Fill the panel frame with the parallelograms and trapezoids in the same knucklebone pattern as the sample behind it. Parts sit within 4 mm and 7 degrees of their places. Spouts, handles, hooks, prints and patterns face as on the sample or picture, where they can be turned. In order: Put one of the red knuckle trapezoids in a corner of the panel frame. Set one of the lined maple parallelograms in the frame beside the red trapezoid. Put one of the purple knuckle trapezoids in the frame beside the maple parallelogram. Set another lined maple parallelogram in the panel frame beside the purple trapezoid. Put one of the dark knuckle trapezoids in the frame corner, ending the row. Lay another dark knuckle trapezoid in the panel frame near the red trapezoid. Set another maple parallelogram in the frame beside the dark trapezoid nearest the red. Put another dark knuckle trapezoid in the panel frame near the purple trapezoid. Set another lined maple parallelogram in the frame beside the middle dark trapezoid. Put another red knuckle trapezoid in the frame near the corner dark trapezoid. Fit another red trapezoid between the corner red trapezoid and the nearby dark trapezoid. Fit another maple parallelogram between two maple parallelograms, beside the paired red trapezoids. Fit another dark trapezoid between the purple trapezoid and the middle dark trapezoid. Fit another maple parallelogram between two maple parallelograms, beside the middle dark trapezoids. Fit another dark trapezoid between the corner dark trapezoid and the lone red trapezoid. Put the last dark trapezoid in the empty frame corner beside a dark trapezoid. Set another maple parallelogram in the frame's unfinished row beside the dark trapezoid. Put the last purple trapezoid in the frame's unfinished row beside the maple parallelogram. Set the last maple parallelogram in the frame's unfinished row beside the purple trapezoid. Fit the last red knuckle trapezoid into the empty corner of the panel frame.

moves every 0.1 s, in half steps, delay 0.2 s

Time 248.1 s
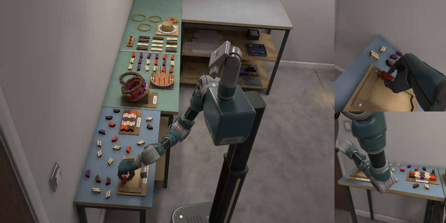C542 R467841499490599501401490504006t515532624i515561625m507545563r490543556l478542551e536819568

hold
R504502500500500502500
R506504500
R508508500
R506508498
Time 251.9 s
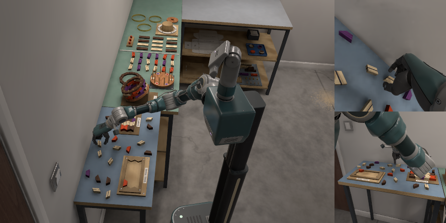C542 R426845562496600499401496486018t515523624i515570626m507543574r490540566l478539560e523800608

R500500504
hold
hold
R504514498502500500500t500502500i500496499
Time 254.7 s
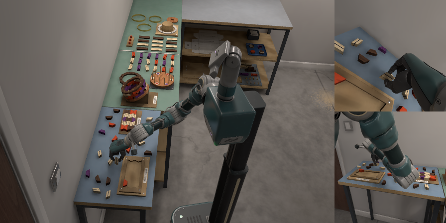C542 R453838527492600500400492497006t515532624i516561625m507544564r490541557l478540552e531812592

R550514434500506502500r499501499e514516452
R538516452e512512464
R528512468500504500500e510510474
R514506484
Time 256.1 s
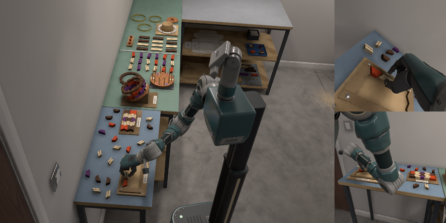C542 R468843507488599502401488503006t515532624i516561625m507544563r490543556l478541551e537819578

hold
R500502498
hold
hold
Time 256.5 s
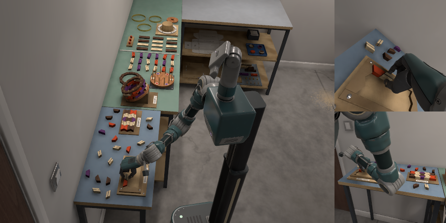C542 R468846507488599502401488503006t515532624i516561625m507544563r490543556l478541551e537819578

R500502498t500505499i501495499
R500506498498498500500t501500500i500499500
Rt500499500i500501500
R502500500t500499500i500502500
R502492498t500498500i500503500
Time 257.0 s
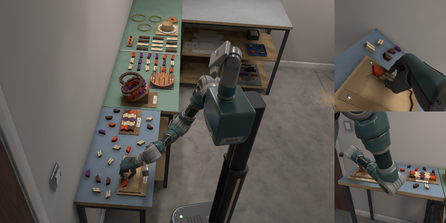C542 R468847507488599502401488503007t515531624i516561625m507544563r490543556l478541551e537819578

R500484498t500498500i500503500
R488474500504500502500t500494500i500506500m500500503r500500503l500499503
R474468502506498502500t500496500m499500506r500499504
R444466506510496504500t500497500i500504500r500498507l501498506
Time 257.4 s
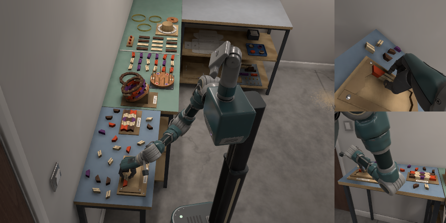C542 R468846507488599501401488503011t515528624i516564625m507544563r490543556l478541551e537819578

R420472510512494504500t500498500m499500506
R398490511512492506500m500500502r500500504l500500503e434468494
R390508513514492506500m500500502r500500502l500500502
R386522515514492508500m500500502r500500502
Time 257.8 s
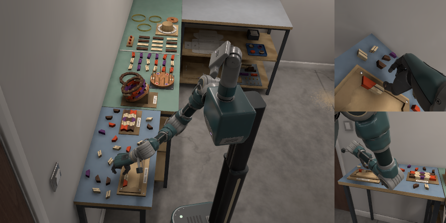C542 R457840509485599507401485499018t515524624i516570625m506544569r490541562l478539556e529816576

R388524513514492508500
R398524511512492508500m500500502r500500502l501500501
R414522510512494508500m500500502l501500501
R438518508510494506500
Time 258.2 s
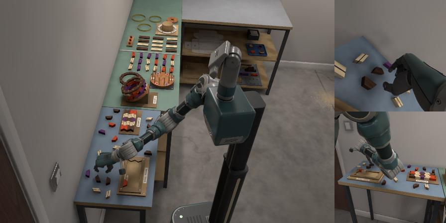C542 R437843511481597514402482493019t515523624i516570625m506544572r490541565l478539558e518809573

R460512504508496506500r500499500
R482506502m500500501
R496502500
hold
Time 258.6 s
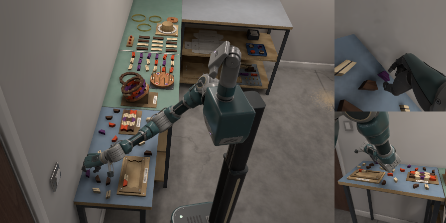C542 R419847514476595521403479487019t515523624i516570625m506544574r490541566l479539559e511805569

hold
hold
R498510498500498500500t500504500i500496500
R496520498500496500500
R496520496i500496500
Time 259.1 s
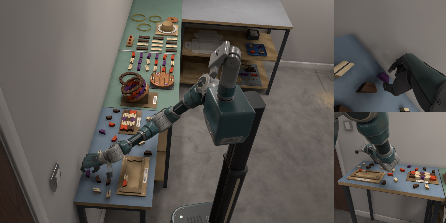C542 R418847514475594522403478487019t515523624i516570625m506544574r490540566l479539559e511805569

R498512498t500503500i500495500
Rt500503500
R502500498i500495500
Rt500503500i500495500
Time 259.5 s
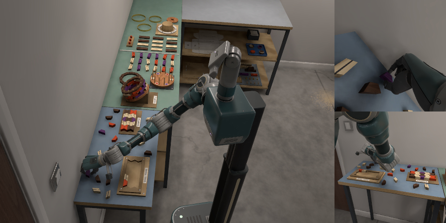C542 R417851514475595521404478486011t515528624i516564625m506544574r490540566l479539559e511805568

R504496498t499503500i500495500
R504486498t500501500i500498499e492494506
R504474500t500505499i501494498m500500499r500500499l500500499
R508458500500502502500t501510497i501491496m500500497r500500497l500500497
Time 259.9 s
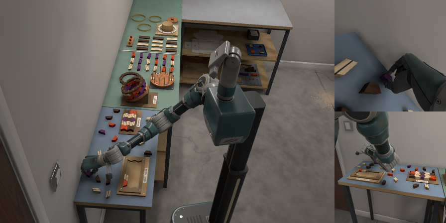C542 R417851513475595521404478485008t515529624i516561626m506544574r490540566l479539559e511805568

R520450500t501512497i501490497l501500497
R540450498500504502500t501512497i501490497m500500497r500500497
R562458500500506502500i502490497m500500497r500500497l501501498
R584476500500508504500m500500497l501500498
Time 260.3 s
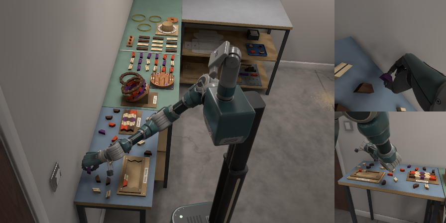C542 R420842514475594521404477486007t515530624i516560625m506544572r490540563l479539557e510804570

R600490503500508504500m500500497r500500497l500500498
R608500501502508502500m500500497r500501497l500500498e550530524
R608500501502508502500e548526522
R606504501502508504500m500500497r500501498l500501498e550526518
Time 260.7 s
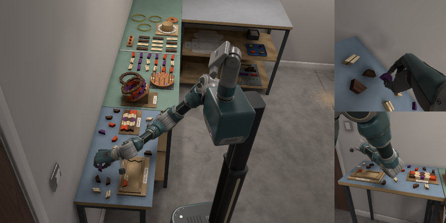C542 R437838514473594522404475492007t515530624i516560625m506544568r490540560l479540554e518809575

R604508501500508504500e554526514
R596512501500508502500m500500497r500501498e552524510
R584516500500508502500e546518508
R562516500502506502500m500501498r500501499l500501499
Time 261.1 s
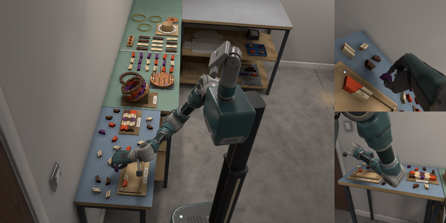C542 R455839515472593523404472496007t515530624i516560625m506544565r490541558l478540552e528815579

R540512500502504502500
R520506498
R510502498500502500500t502511497i501490497r499501499
hold
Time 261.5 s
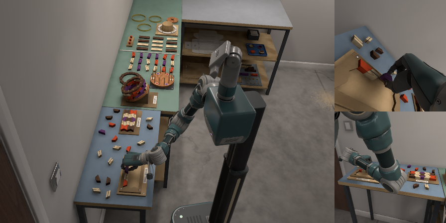C542 R468841516472593525404471500007t515530624i516560625m506545563r490542557l478542551e536818580

hold
hold
R500504498502504490500
R498508498504506482500
